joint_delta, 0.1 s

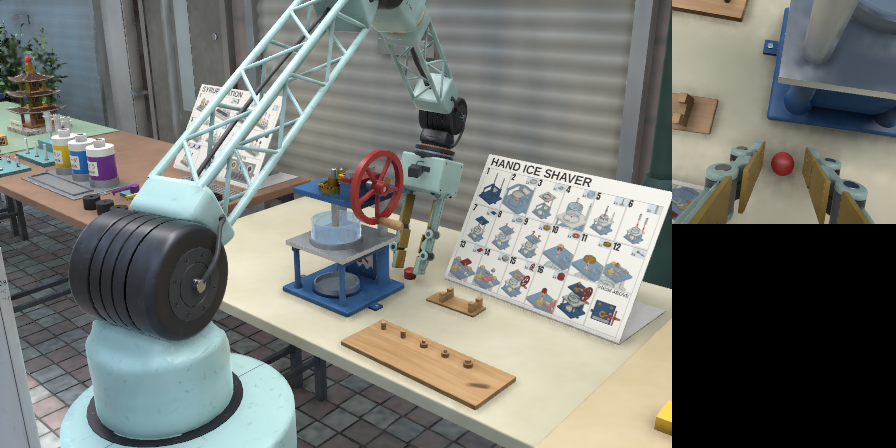R joints 77 56 80 5 63 10, 235 -782 42, 0 34 -94, 100 0 0, 49. Torso joints 31. Base. Camera -679 415 686, 65 -68 -35, -73 -68 -3

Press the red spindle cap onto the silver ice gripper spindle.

R500506503500488499500 B500500500
